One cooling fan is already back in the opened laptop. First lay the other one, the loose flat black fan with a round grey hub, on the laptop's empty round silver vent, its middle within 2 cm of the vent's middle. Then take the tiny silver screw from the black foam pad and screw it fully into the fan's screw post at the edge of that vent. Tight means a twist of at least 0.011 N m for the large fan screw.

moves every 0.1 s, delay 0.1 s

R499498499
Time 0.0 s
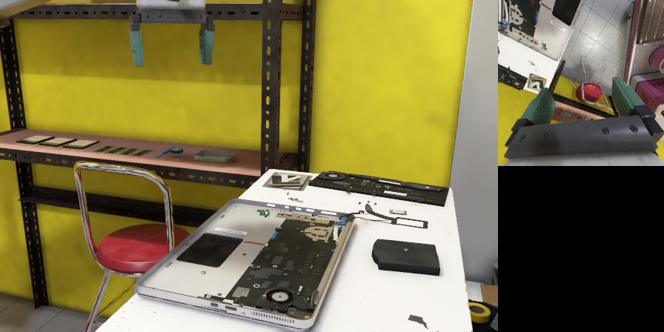C516 R470520447499600500406499466094e446477448

R505500503500497500500
R514502510501492499500
R527505519501485499500
R537508526500479500500
R545512531500475500500
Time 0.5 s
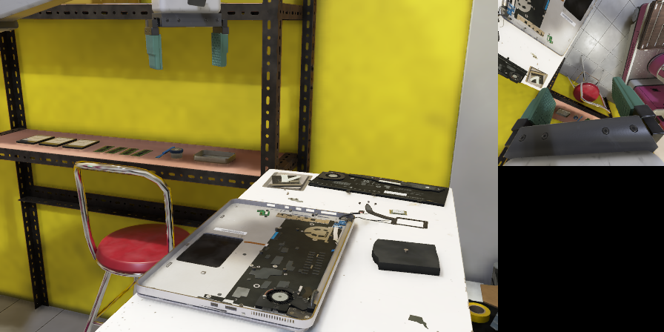C516 R477521452500600500412500452094e451478452

R548514534500474500500
R548516534500473499500
R548519535500472500500
R547520534500472500500
R547522534501473500500
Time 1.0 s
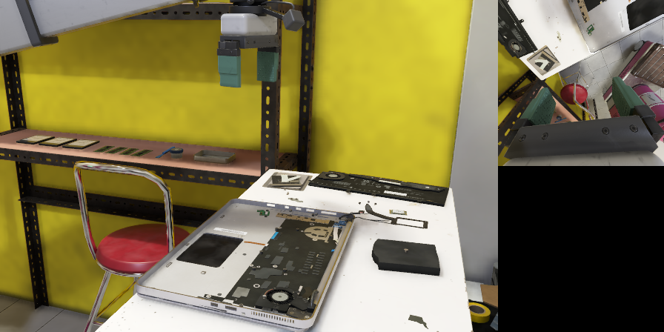C516 R502531470499600500444499417094e475485467

R545523533501473499500
R545525534500472499500
R544527534500472499500
R543529533500473500500
R540529531500474500500
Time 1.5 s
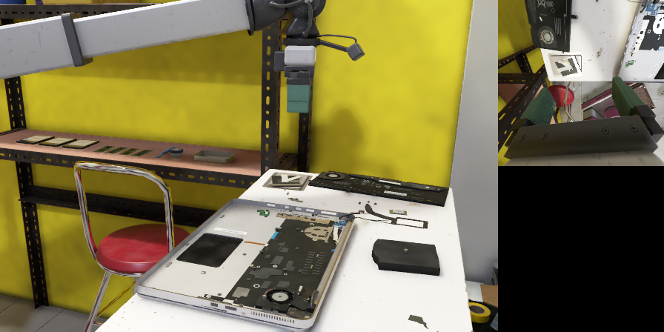C516 R525544487500600500489500401094e499496483

R537528528500475499500
R531526525501478499500
R526522521501482500500
R520517515500486500500
R514512511500490500500
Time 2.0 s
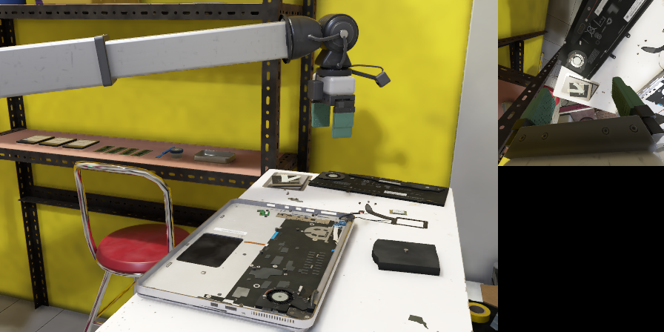C516 R542559500500600500528500404094e517510496

R508506506500494499500
hold
R500499500
R499498500
hold
hold
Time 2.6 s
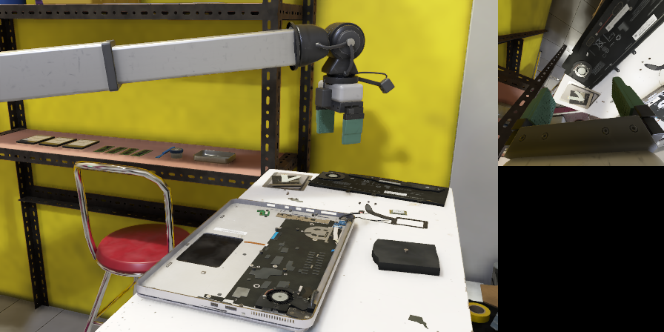C516 R545561503500600500535500406094e521513499

R499498499
R499496498
hold
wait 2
R499503499500491501472
R498509499500480501500
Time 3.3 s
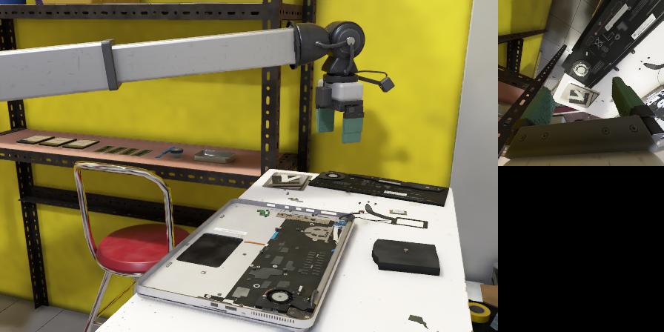C516 R545561503500600500535500406094e521513499

R497516499500468500500
R497519499500460499500
R497520499500458499500
R498518498500461500500
R498515498500469500500
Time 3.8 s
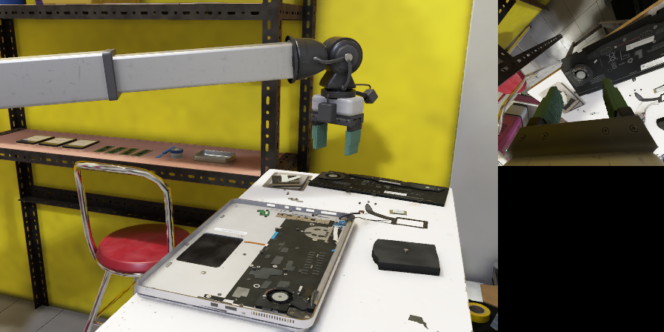C516 R544569502500600500579500438066e520520498

R498511499500477500500
R498505499500487500500
hold
hold
R500497500
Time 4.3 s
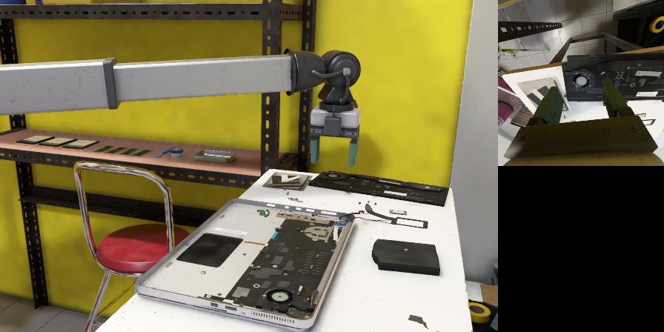C516 R544575502500600500595500469066e519525498

hold
hold
R499507499500500500496
R499515500
R500518500
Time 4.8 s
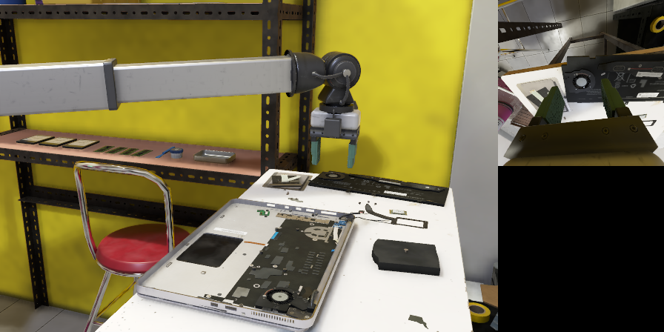C516 R544577502499600500595500469062e519526498

R500515500
R500509499
R499503499
hold
R499500500500501500497
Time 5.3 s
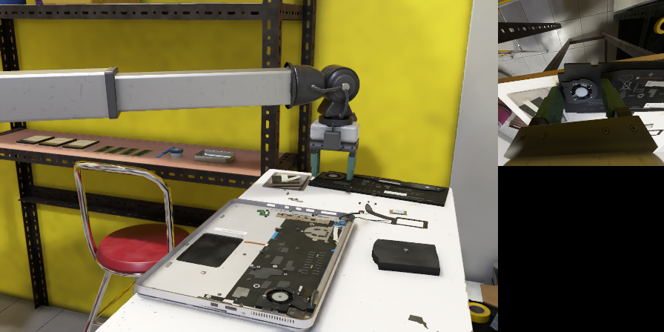C516 R544582502500600500595500469062e519532498

hold
hold
R499500499500500501497
hold
R499500499500500501497
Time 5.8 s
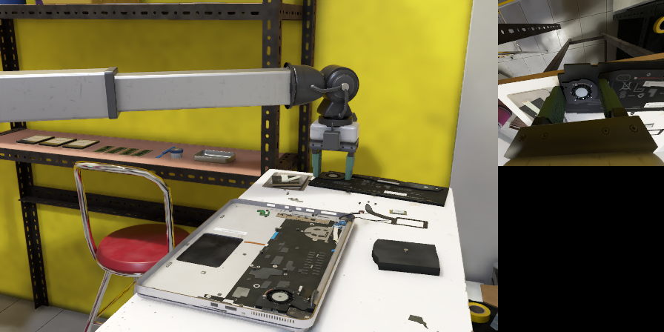C516 R544582502500600500595500468056e519532499

hold
R499500499500500501497
hold
R499500499500500501497
hold
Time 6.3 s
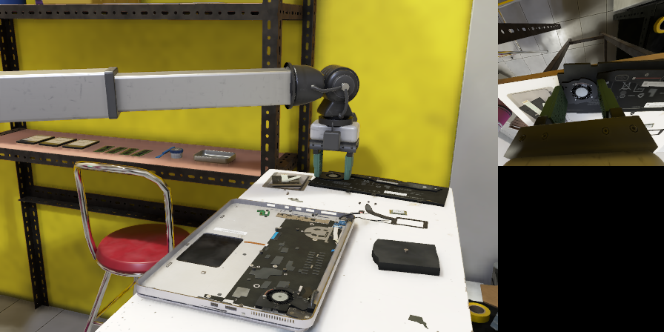C516 R544582502500600500595500468051e519532498

hold
hold
R499499500500500500500
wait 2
R499495499
R499490498
R498476492500505500500
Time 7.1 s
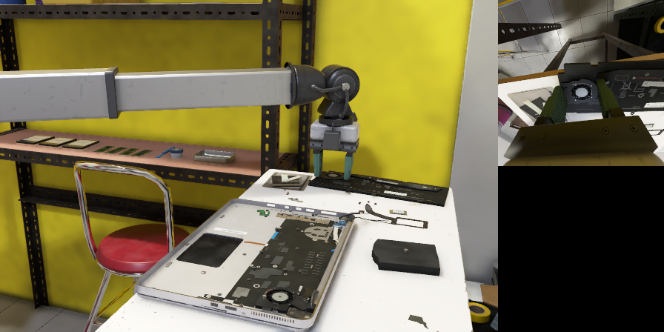C516 R544582502500600500595500468051e519532498

R496466483500511500500
R492462465500517500500
R489467449500519500500
R487476438501521500500
R487483436501521500500
